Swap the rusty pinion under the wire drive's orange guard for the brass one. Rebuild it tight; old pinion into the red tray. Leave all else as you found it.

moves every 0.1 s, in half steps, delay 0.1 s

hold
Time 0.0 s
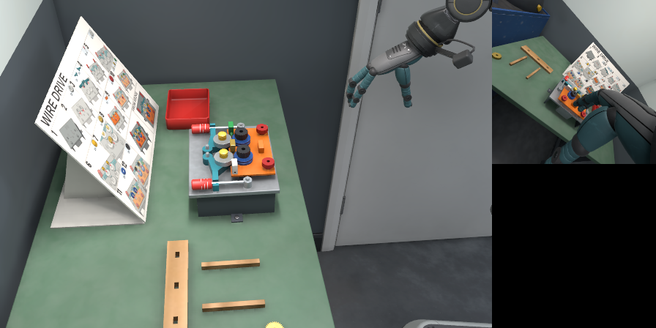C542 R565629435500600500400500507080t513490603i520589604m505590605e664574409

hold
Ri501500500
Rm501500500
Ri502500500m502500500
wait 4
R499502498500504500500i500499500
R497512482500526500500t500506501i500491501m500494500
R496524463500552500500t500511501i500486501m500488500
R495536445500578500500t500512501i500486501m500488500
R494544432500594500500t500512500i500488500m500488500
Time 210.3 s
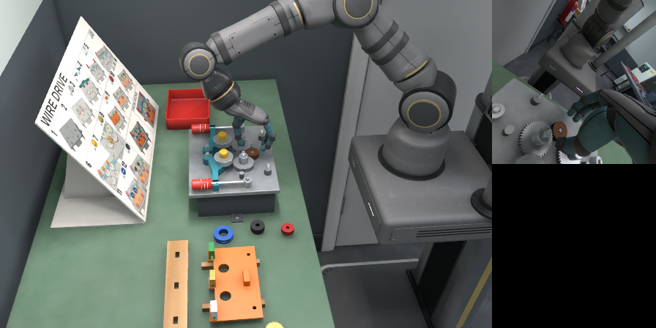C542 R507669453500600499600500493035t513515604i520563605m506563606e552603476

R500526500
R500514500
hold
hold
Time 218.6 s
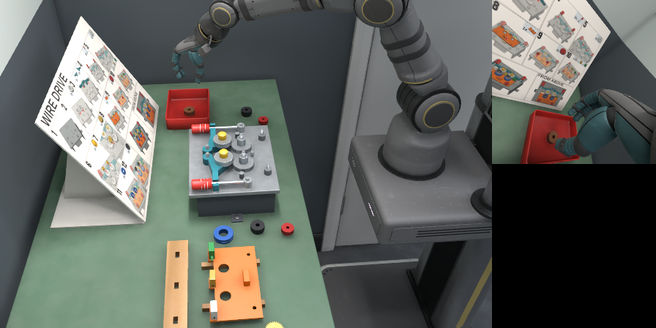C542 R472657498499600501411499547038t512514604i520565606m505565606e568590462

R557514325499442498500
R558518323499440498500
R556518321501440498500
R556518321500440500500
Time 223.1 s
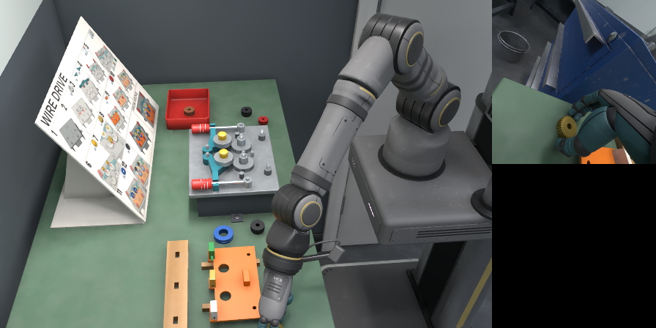C542 R516691358500600500457500410038t512514604i520565606m505565606e564600435

R499500502500498500500t500505500i500494500m500495500
hold
Ri500494500m500494500
R499500502500500500500t500504500i500493500m500494500
Rt500504500i500493500m500494500
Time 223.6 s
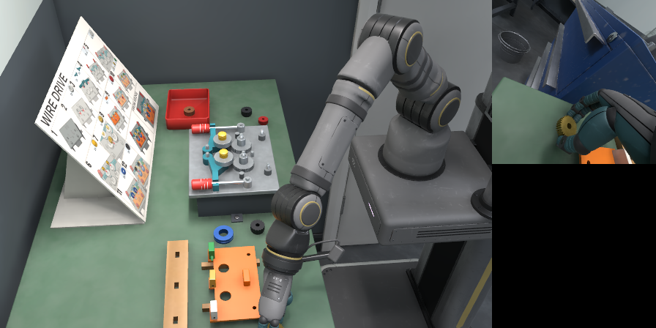C542 R516691358500600500458500409028t513518605i520560606m505559606e563601435

Rt500504500i500493500m500494500
Rt500501499i500497499m500499499
Rt501508498i500494498m500497498
R499498502t502517496i499491497m500494497
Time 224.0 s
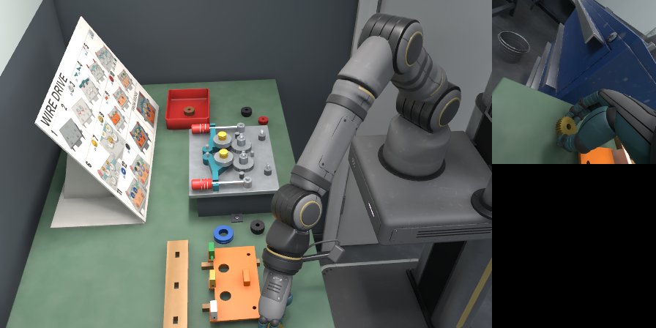C542 R516691358500600500457500410024t512519605i520556606m505556606e563600435

R499490502t502522494i498489497m499491497
R500476508500496500500
R498462520500488500500t502521494i498488497m499491497
R495458546500472500500i498487496
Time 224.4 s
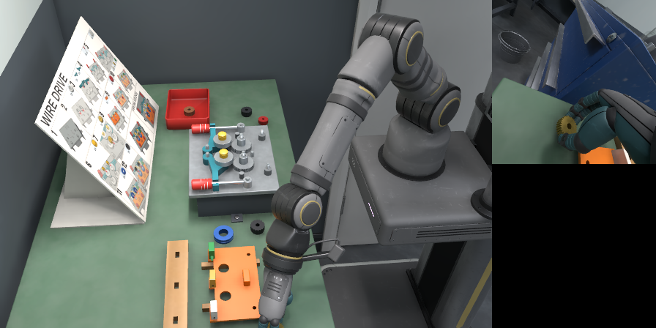C542 R516690358500600500458500409021t513521604i520556606m505555605e564599436

R491458576500454500500
R487456613500432500500
R486450639498414499500
R485444660498400499500e476496609
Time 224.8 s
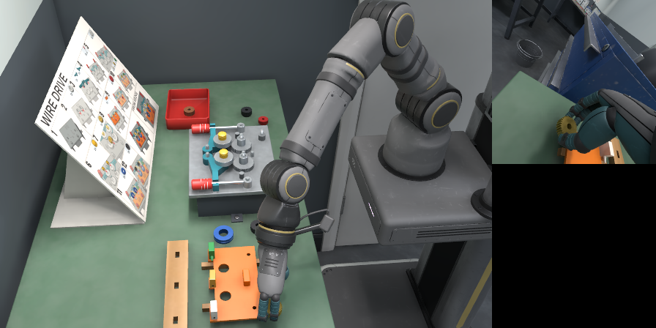C542 R514684370500600501482501402021t512521605i520555606m504554605e559597451

R484440670498394499500
R485440674498392499500
R484440678499390498500
R483442680499390498500
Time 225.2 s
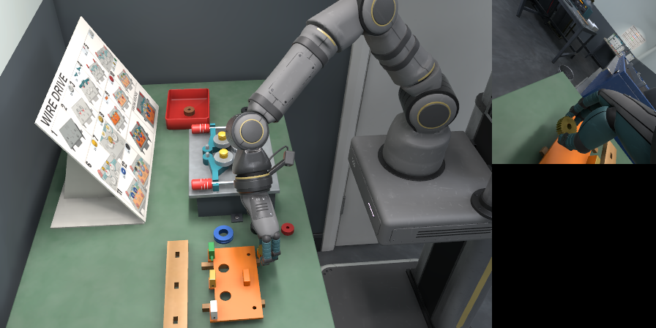C542 R512675395498600500536501407021t512521605i520555606m504554605e557597464

R483442680501390496500
R485442681501390498500
R485444679503392497500
R486446670503396497500
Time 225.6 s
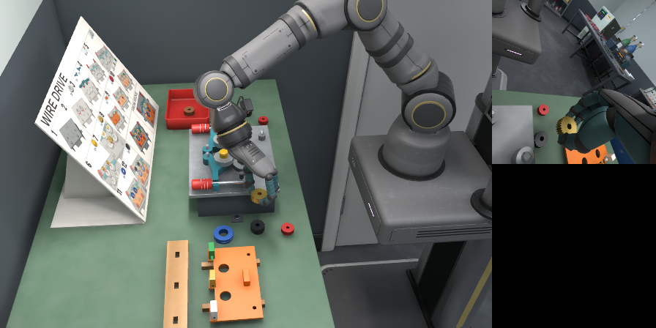C542 R510666422499600499581500442021t512521605i520555606m504554605e554600470

R486454656503404497500
R489476630502420499500
R492502604502438499500
R495534571502456499500
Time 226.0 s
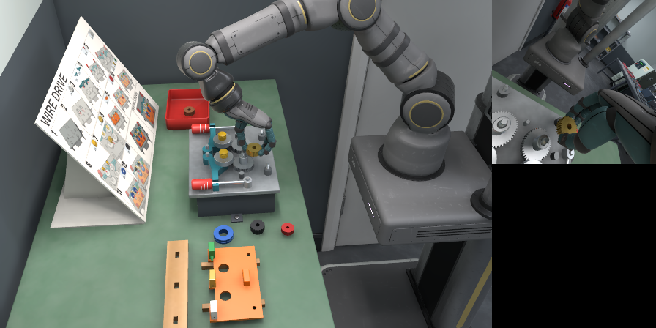C542 R508660445499600499599501487021t512521605i520555606m504554605e554601474

R496554545502472499500
R497552524
R499538512
hold
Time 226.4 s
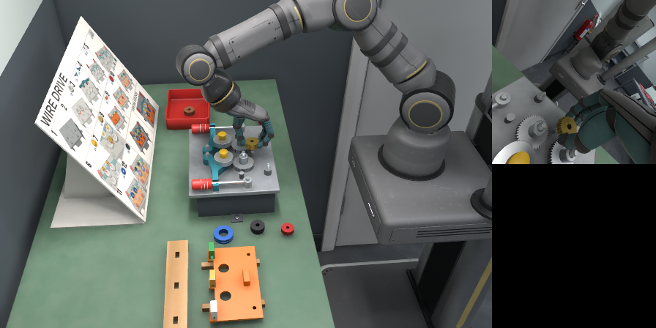C542 R507667452500600500600500502021t512521605i520555606m504554605e552603475

hold
R500502500
hold
hold
